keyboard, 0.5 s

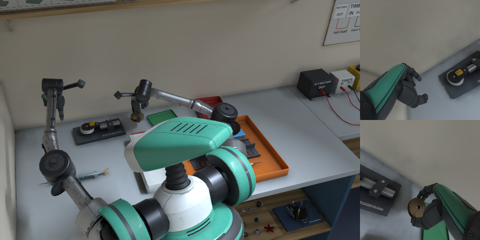R -153 1047 1421, -1 100 0, -24 0 97, 51, tips 15 12 124, 24 79 125, 6 79 125, -10 40 60, -21 39 55. L -448 959 1301, 0 100 1, 39 1 -92, 25, tips 15 -19 124, 15 -74 125, 7 -44 74, -10 -40 66, -21 -39 60. Base. Camera 1113, 2 60 80, 100 -3 0

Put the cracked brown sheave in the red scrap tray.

R> d87 r39 w37 e13 x15 ring 0 1 -4 little 0 1 -2 L> x1
